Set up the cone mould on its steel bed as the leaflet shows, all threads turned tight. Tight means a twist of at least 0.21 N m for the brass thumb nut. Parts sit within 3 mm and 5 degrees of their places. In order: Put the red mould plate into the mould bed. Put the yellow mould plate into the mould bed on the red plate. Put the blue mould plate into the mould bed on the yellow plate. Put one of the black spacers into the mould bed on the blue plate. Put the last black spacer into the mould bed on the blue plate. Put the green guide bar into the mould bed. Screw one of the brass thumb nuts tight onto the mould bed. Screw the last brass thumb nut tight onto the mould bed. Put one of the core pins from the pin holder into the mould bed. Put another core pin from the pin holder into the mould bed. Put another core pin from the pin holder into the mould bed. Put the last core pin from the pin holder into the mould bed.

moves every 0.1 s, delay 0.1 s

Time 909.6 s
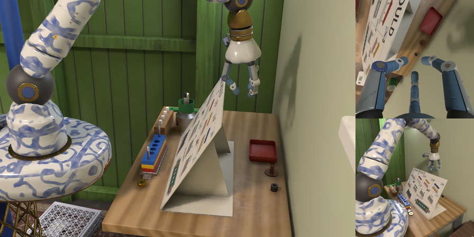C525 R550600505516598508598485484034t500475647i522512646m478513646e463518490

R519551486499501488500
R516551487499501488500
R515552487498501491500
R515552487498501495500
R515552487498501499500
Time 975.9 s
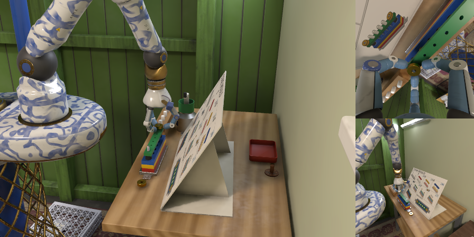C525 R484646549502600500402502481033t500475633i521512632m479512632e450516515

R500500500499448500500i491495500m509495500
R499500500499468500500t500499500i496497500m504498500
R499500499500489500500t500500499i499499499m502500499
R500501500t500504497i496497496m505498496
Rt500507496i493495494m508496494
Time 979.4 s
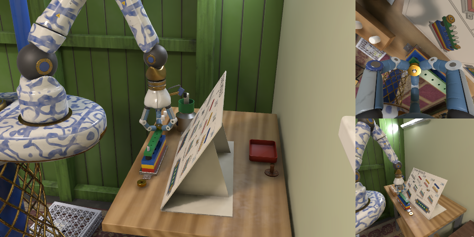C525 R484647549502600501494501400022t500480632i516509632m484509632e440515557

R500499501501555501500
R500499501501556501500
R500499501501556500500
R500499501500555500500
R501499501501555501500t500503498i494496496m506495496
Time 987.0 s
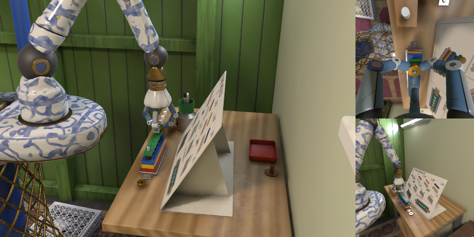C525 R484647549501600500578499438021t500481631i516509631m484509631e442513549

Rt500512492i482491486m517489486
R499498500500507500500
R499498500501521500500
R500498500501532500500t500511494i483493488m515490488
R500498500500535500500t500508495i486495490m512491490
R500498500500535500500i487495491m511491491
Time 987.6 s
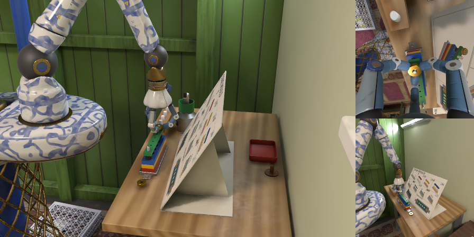C525 R484647549501600501554500416021t500481631i516509631m484509631e442514552

R500498500501535500500i486495490m512491490
R499498500501535500500
R499498500500536500500t500510493i484494488m514489488
R500498500500535500500t500512493i482493487m515487487e494503516
R500498500501535500500t500512492i480493485m515486486
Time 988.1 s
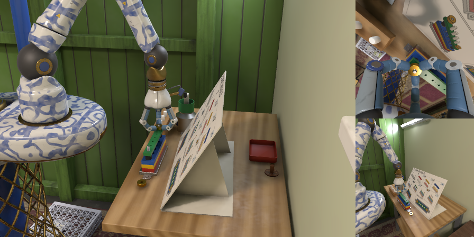C525 R484647549501600500498500400021t500481631i517508631m485511631e440515557

R500498500501535500500i480494485
R500498500500536500500i479495485
R500498500500530500500
R499498501500521500500i480499486m513482485
R499498501500515500500m512479486
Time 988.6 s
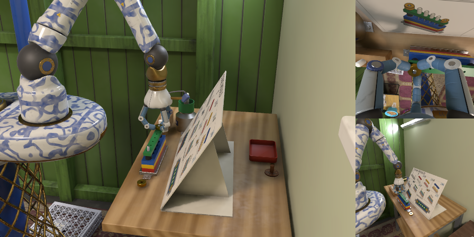C525 R484647549501600501437501422021t500482631i517503630m487515631e439517564

R498498501500512500500i479502487
R500500500500495500500m511477486
hold
Ri479503487m511477485
R499499501
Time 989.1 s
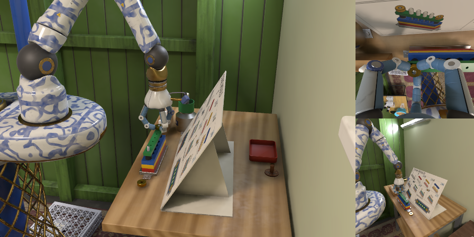C525 R484647549501600501435501424020t500482630i516504630m486514631e439517564

hold
R500500500i479503487m511476484
hold
hold
Ri482500488m512476484
Rt500513492i486496489m512477485
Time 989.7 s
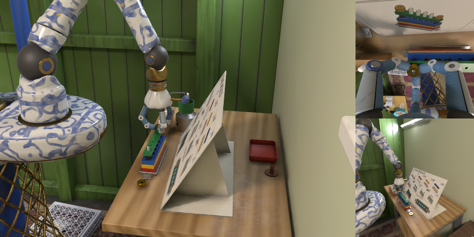C525 R484647548501600501435502424021t500481631i511512629m485512631e439517563

Rt500509495i490496493m512485489
R500499502t500503499i497499498m503495498
Rt500499500i500501500m500500501
R500499502t500499500i500501500m498500500
Rt500498499i500501499
Rt500497499i501501499m497499499
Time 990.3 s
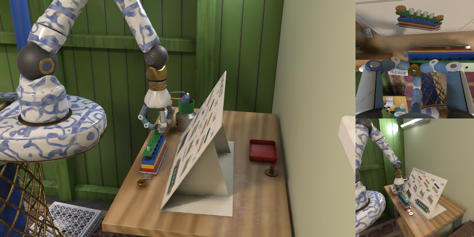C525 R484647549501600501434502425026t500479631i514514631m484515632e439517564

Rt500496500i502501499m496500499
R499500500i502501499
Rm498500500
Rm500499500
Ri503500502m500499501
Rt500499501i505499502m499499501
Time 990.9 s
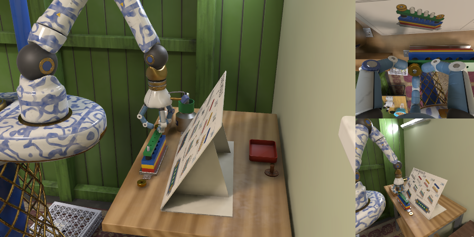C525 R484647549501600501435501424032t500475631i517515630m480514631e439517564

R500497500i505499502m498499501
R500487499500499500500t500499501m498499501
R498478497500495500500t500498501i504500501m497500501
R495477491500484500500
R492481485500472500500
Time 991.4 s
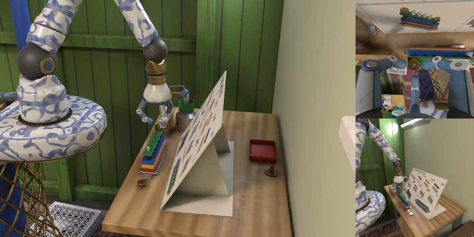C525 R483639547501600501443502418038t500473632i523514632m477513632e434513560

R491489481500466501500t500499500
R490495480499464501500
R490498480499463501500
R490499480500463500500
R490500479501464500500
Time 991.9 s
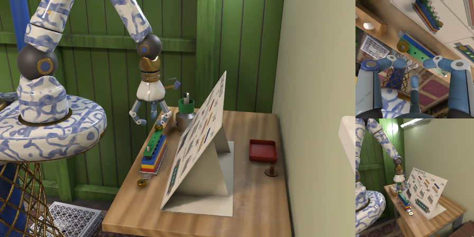C525 R478636537500600501507501400039t500472632i524514632m477514633e432507548

R491500479500464501500
R491500480500464501500
R490501481500463500500
R490501480501463500500
R490500480501463501500
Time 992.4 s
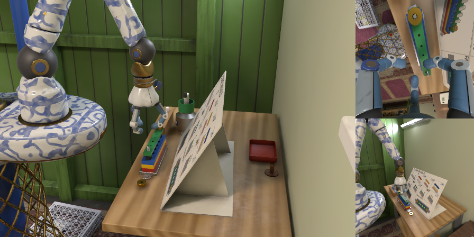C525 R473637526498600502568503427039t500472632i524514632m476514633e432505537

R491501480501464500500
R491502480501464500500
R491502480501463500500
R493503481501463500500
R494505481501463500500
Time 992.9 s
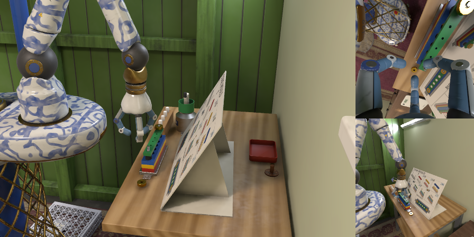C525 R468637516497600503598504480039t500472632i524514632m476514633e431504530

R495507481502463500500
R496508481502464500500
R498509480501464500500
R500512480501463500500
R502514481501463499500
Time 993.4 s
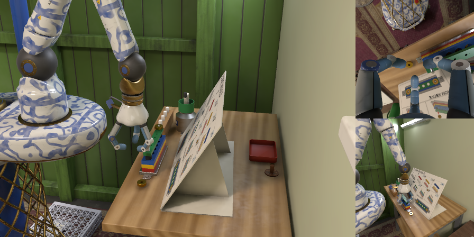C525 R467642506495600503589503546039t500472632i524514632m476514633e435506520

R504518483501463498500
R506521485500464498500
R510524486499464497500
R511525489499466496500
R509521492498473496500
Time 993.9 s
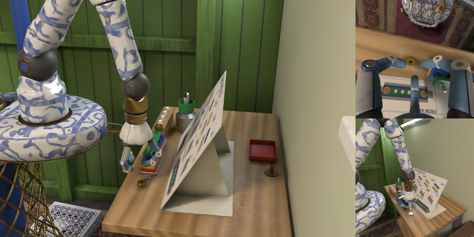C525 R471654497497600501534500594039t500472632i524514632m476514633e445515506

R506515494498481497500
R503507498499490498500
hold
hold
R500500500
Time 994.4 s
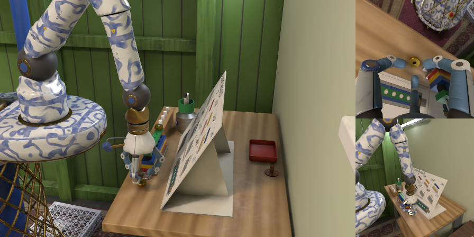C525 R473658496500600500517500599039t500472632i524514632m476514633e448518504

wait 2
R500501500
R501508500
R501516499t500503500i498499500m502499500
R502518499t500506500i496498500m504498500
R501515500500500501500
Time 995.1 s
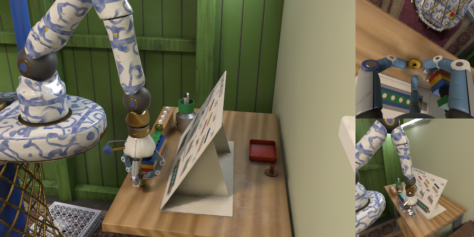C525 R473663495500600500517500599037t500474632i523513632m477513633e452522502

R500508500i496498500m504498500
Rt500503500i496498500m504497500
Ri496498500m504497500
Rt500503500i496498500m504497500
Rt500499500i500499500m501500500
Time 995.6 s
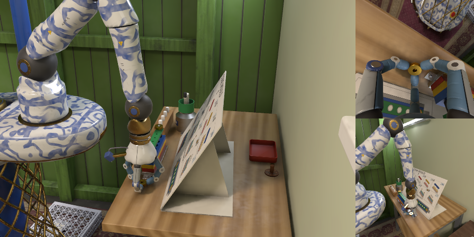C525 R473666495499600500517500599026t500479633i518511632m482510633e454524502

Rt500501499i497498498m503498498
Rt500503497i494497496m506497495
Rt500505497i493496496m507496495
hold
Rm506497497
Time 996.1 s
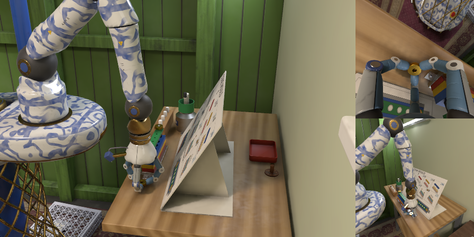C525 R473666495499600500517500599023t500480632i517509632m484509632e454524502

R500498500i494497497
R500488500
R501477500500497500500
R506466499501487499500e474477505
R510459499502478499500
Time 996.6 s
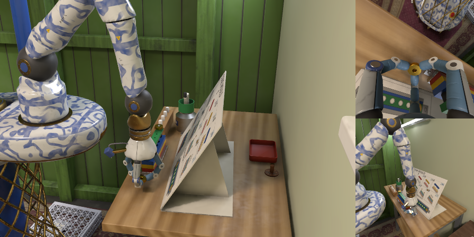C525 R474659495500600500513500599023t500480632i517509632m484509632e447518504

R510461503502471500500
R507468508501467500500
R505475514501465499500
R502481519500465499500
R499488522500465500500
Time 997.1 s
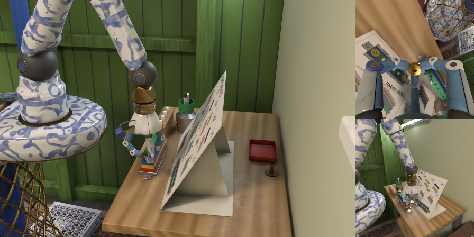C525 R478643498500600502462498593023t500480632i517509632m484509632e435510505

R499493525500465500500
R498497525499466500500
R498500526499466500500
R498502523499471500500
R499502517500478500500
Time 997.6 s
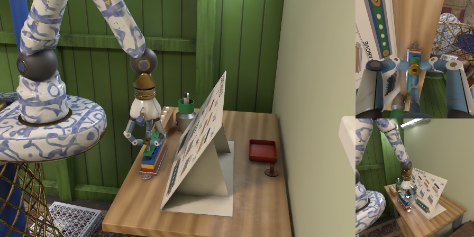C525 R477639513500600500411500546023t500480632i517509632m484509632e433508509

R499501510500488500500
Ri493497496m505496497
hold
hold
hold
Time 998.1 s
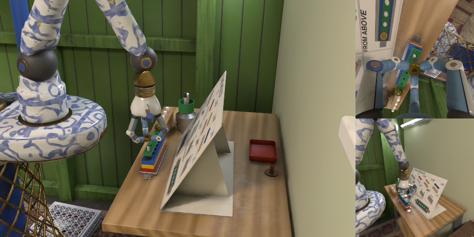C525 R476640516500600500405500532023t500480632i517509632m483509632e433508509

R500501499
R501501497
R501502495499500500500
R501502495
R501502496
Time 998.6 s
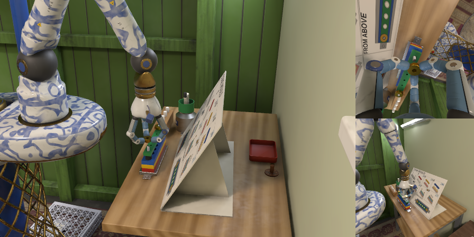C525 R477641515500600499405500532023t500480632i517509632m483509632e434508508

R501502495499500500500
R501503496
R501504498
R500504500
R500504500
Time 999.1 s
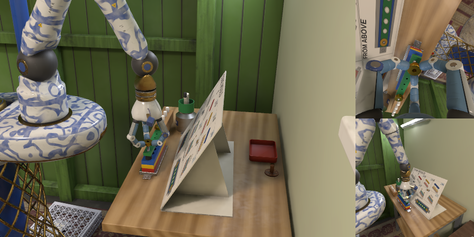C525 R477642513500600498405501532023t500480632i517509632m483509632e436509508

R500505500
R500505500
R500505500
R500504500
R500503500
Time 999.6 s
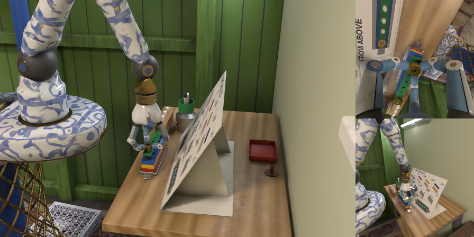C525 R477645513500600498405501532023t500480632i517509632m483509632e438511508

hold
R500499500
hold
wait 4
R500500501500523500500i494496496m506497497
R500500501500546499500t500505497i493495495m507496496
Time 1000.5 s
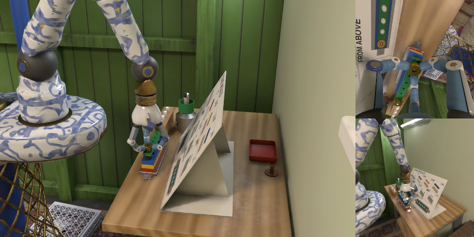C525 R477645513500600498407501535023t500480632i517509632m483509632e439511508

R500500501500555499500
R500500500500556499500
R500500500500556499500i492497495
R500500500500556499500
R500500500500556499500
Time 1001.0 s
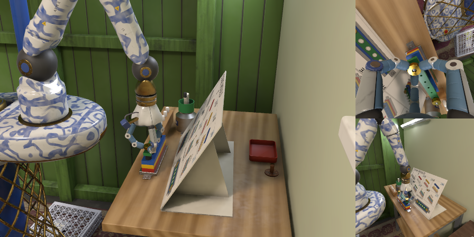C525 R477645513500600498471502596022t500480632i517508631m484509632e440510515

R499499500500556499500
R499499501500556499500
R499500501500556499500
R499500500500556499500e504501518
R499500501500557499500
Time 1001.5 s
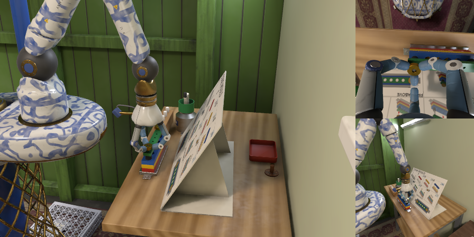C525 R477646513500600498568501573022t500480631i516509631m483509632e441510522

R499500501500556499500
R499500501500555499500
R499500501500556499500
R499500501500556499500i494497497m508495495
R499500501501556499500
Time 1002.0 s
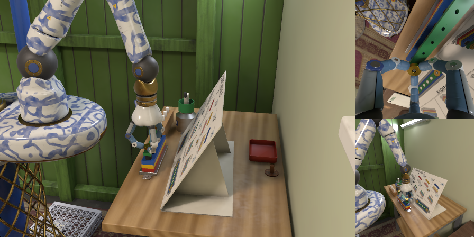C525 R477646513500600498594499467022t500480631i516509631m483509632e443511532

R499500502501556499500
R500500502500556499500
R500500502500556499500e503505522
R500500502500556499500t500504499i493496496m508494495
R500500502500556499500
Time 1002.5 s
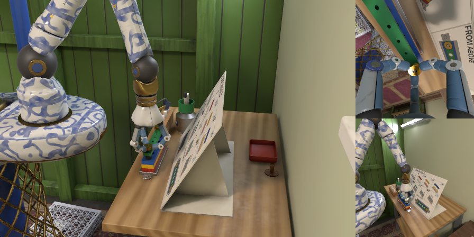C525 R477646513500600498518498402022t500481631i516510631m483510632e445513542

R500500502500555499500i493495495
R500500502500555499500t500503498
R500500502500556499500
R500500502500556499500i492495495
R500500502501556499500
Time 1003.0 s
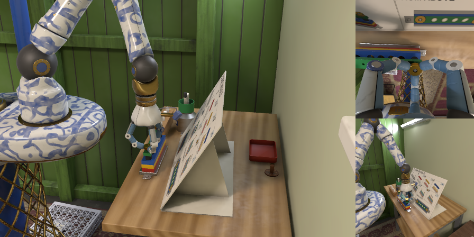C525 R477646513500600498424499435022t500481631i517510632m484510632e447517552

R500500502501556499500e505514524
R500500502500556500500
R501501502500556500500t500503498i493497496m505495496
R501501501501556499500t500501499i497499499m501499499
R500500501501552499500t500499500i500501500m499500500
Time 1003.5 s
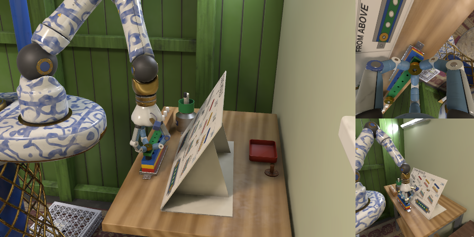C525 R477646513500600498406501533023t500480632i518509632m485509632e449524563

R500500501500532500500t500499500i500501500m498501500
R500501501500512501500t500498500i501501500m498501500
Ri501502499m497502500
Rt500497499i501502499
R499500500500496500500t500498500m498501500
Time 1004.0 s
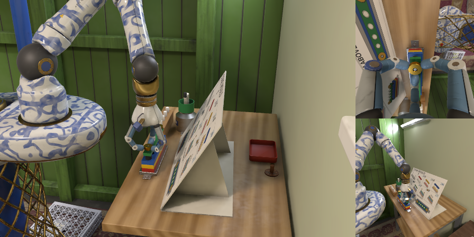C525 R477646513500600498426501567029t500478632i521511632m482511632e449527566

R499500500500477500500
R499500500499455501500m498501500e497491488
R500500499499445501500i500500501
R500499500500444501500
R500499500500444501500t500500501m499500501
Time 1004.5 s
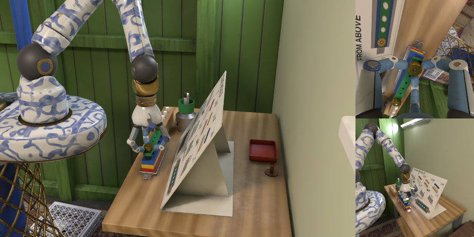C525 R477646513500600498400500509032t500476632i521512632m479512632e448521559

R500500500499443501500
R500500500499444501500
R500499500500445501500
R500499500500444501500
R500500499500444501500e497493482
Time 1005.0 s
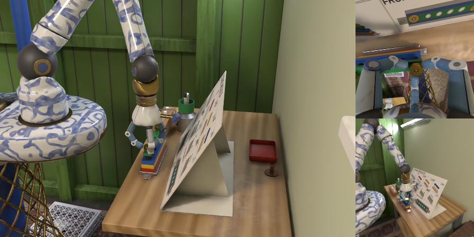C525 R477646513500600498442498418033t500476633i521512633m479512633e446515548

R499500499500444501500
R500500500500444501500
R500500500500444501500
R500499500500444501500
R499499500500444501500
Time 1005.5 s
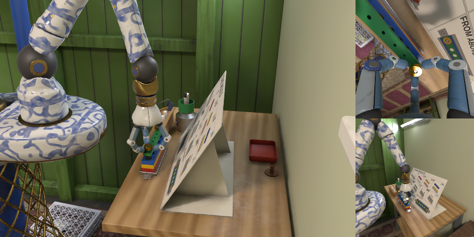C525 R477646513500600498542498409033t500476633i521512633m479512633e444512538

R500500500499444501500
R500500500499445501500
R500500500500445501500
R499500499500444502500
R500500499500444502500
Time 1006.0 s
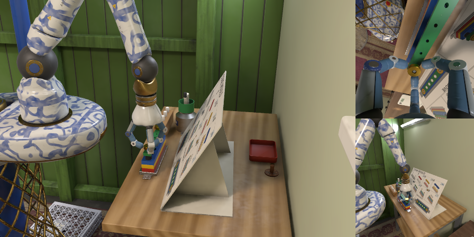C525 R477646513500600498600500491033t500476633i521512633m479512633e442511529

R500500500500444501500
R500500500500445501500
R500499500500445501500
R500499500500444501500e498499489
R500500500500444501500
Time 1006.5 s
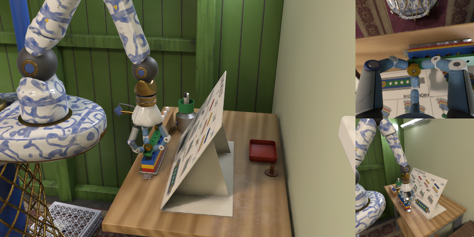C525 R477646513500600498558501582033t500476633i521512633m479512633e441510521

R500500500500444501500
R500500500500444501500
R499500500499445501500
R499500500499444501500
R500500500500444501500
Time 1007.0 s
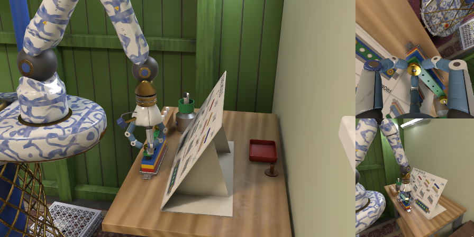C525 R477646513500600498457502590033t500476633i521512633m479512633e440510514

R500500499500445501500
R500500499500444501500
R499500500500444502500
R499500500500445502500t500503500i497499500m503498500
R499501500500445501500t500505500i493496500m508496500e495508470
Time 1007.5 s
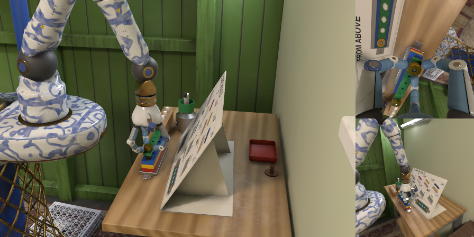C525 R477646513500600498400500508033t500476633i521512633m479512633e438512504

R500501500500448501500t500505500i496498500m505497500e493513460
R501500499500467500500t500499500i500500499m505497500
Rt500500499i498498499m502499499
R499500501500499500500t500503497i495496497m506497496
Ri493496497
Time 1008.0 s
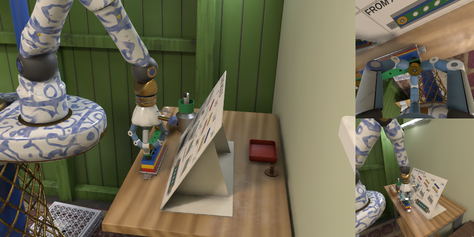C525 R477646513501600498413499450025t500478633i518511633m484509633e436515494

R500500500501504500500e499502495
R500499500500524500500t500503498i494497496m506497496e499502496
R500499500500544499500t500504498i493496496
R500499501500554499500
R500499500500556499500t500505498i492496496m507496496
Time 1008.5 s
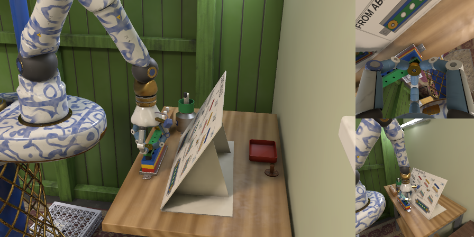C525 R477646513500600498400500492023t500479632i517509632m485508632e437514496

R500499500500556499500t500506497i491496495m508496495
R500499500500557498500i491496495
R500499500500557498500
R500499500500556499500
R500499500500556499500m509495495
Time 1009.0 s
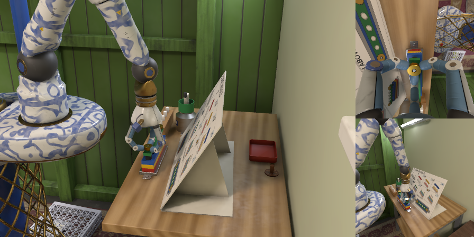C525 R477646513500600498443502582022t500479632i517509632m484508632e439512505

R499499499500557499500
R499499500500556499500
R499499500500556499500
R499499500500556499500
R499499500500556499500
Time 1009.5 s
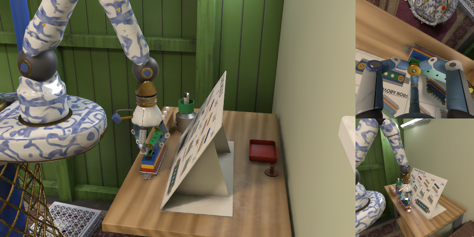C525 R478646513500600498543502590022t500480632i516509632m484508633e440511514

R499499500500556499500
R499499501500556499500
R499499501500556499500
R499499501500555498500
R499499501500555498500
